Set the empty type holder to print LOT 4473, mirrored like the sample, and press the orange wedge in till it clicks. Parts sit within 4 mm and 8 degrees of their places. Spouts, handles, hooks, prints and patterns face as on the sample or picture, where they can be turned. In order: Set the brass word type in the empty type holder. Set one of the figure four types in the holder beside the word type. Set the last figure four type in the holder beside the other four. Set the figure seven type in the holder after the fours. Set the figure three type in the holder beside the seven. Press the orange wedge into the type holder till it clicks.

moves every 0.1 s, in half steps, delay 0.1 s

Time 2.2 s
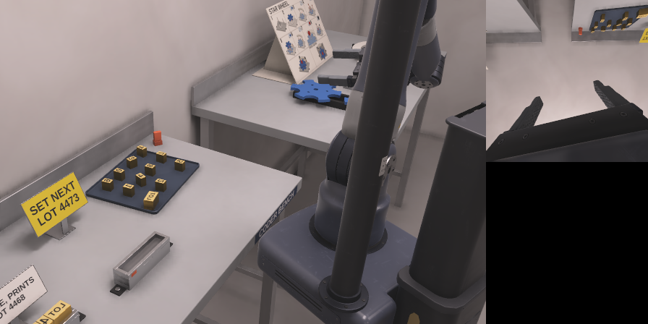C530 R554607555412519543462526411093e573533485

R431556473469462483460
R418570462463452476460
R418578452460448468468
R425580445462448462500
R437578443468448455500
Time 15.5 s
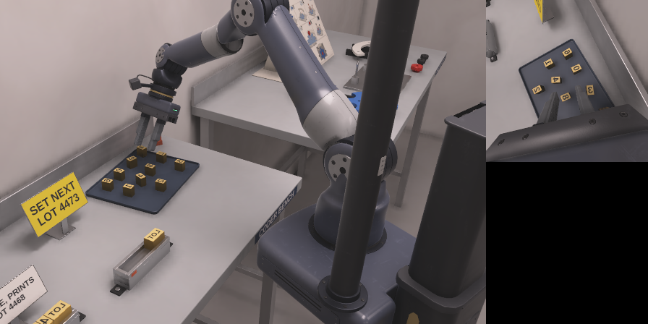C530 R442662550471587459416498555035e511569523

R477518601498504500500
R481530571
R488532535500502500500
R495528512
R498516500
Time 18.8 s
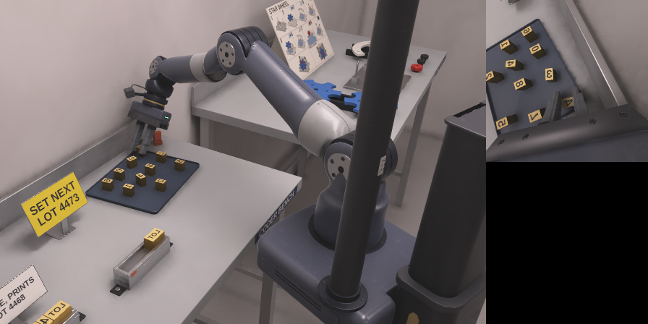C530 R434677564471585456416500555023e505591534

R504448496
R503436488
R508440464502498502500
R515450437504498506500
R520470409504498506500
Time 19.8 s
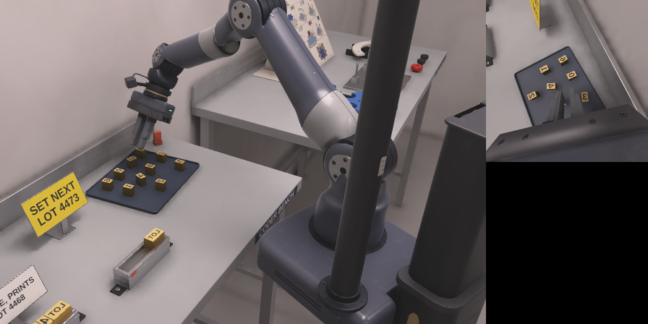C530 R438661544467585458416494554014e511566520

hold
R499506522500500498521
R496516546
R493526560498502496500
R493528564498502496500
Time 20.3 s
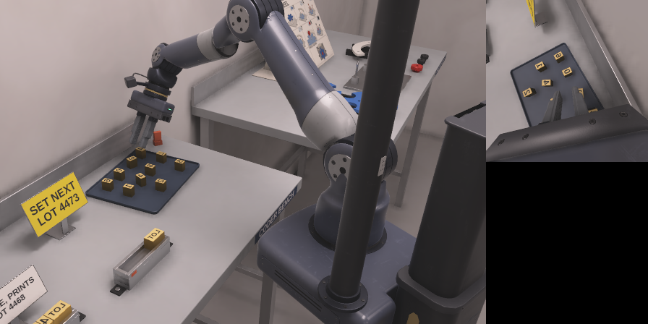C530 R437664550468585458416495554031e509573525

R495526560498502496500
R494522550
R498516534500500498500
R499512520500500498500
R500504508
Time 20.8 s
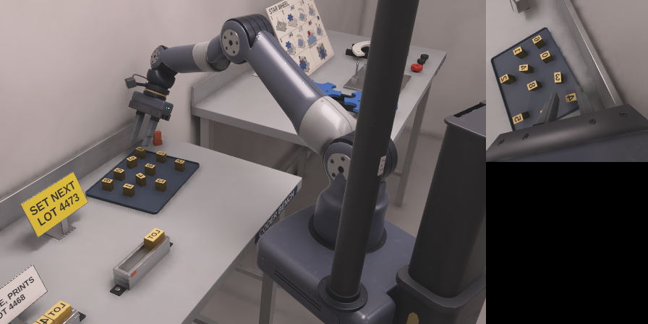C530 R436670563471585457416499555035e506586532

R500500502
hold
hold
hold
R500510492
R497520486498498500500
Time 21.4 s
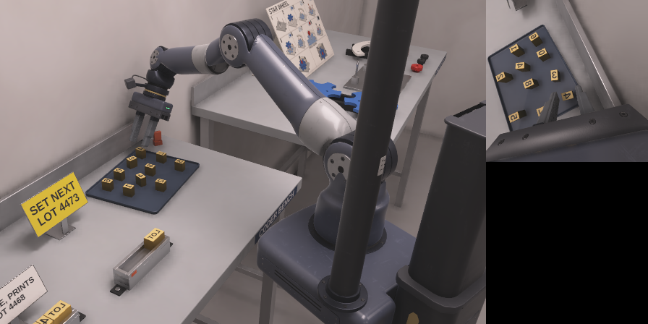C530 R435671564471586457416499555035e506587533

R497524488
R498522492
R500518494
R500514496
hold
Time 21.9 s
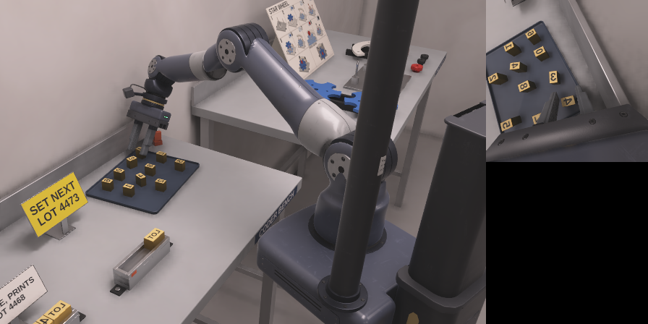C530 R434677562471585456416500554035e504590533

hold
R502496500500500502479
hold
hold
hold
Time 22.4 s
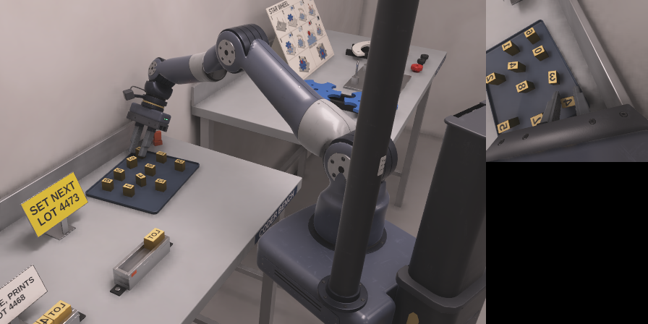C530 R434678562471585456416499554024e504590533

hold
hold
R502484500
R502468500
R504450496
R505438486
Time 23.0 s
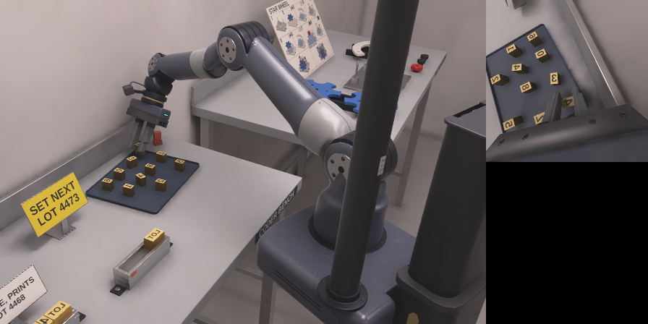C530 R434672561471585456416499554023e505587532

R510438461502500502500
R515450431504498506500
R522470401504498508500
R527488379504498508500
R530496368504496506500
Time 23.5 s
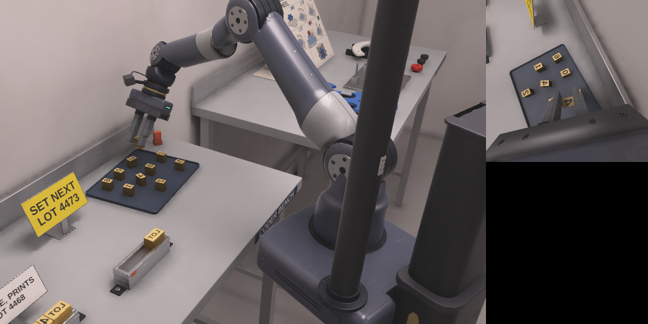C530 R438662541466585459416493553023e511565518

R530498368504496506500
R528498371502496506500
R530498368502496506500
R530498368502496506500
R530498368502496504500
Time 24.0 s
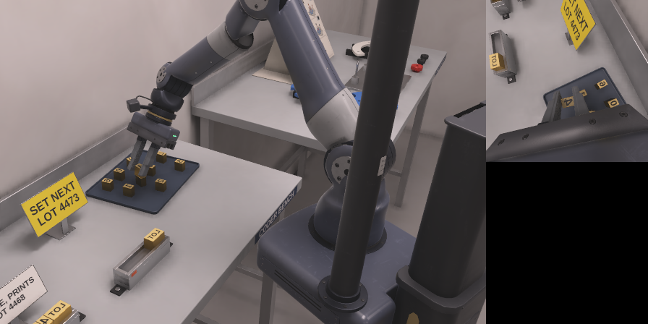C530 R445661505463584461415486550023e517549499

R528498371502496504500
R528496373502496504500
R528496373500496502500
R528498371500496502500
R527498383500496502500
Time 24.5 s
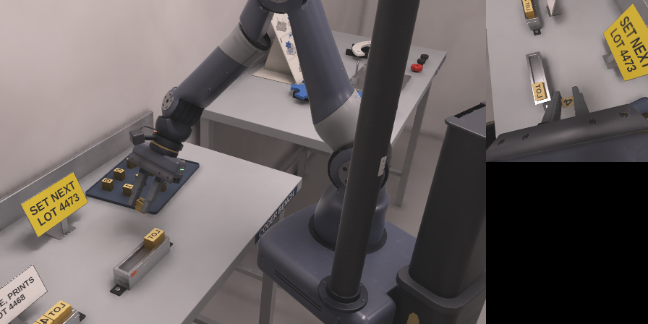C530 R453661469462584461413483547023e522542481

R524498401500496502500
R515500431
R508502464
R505508486
R502516498
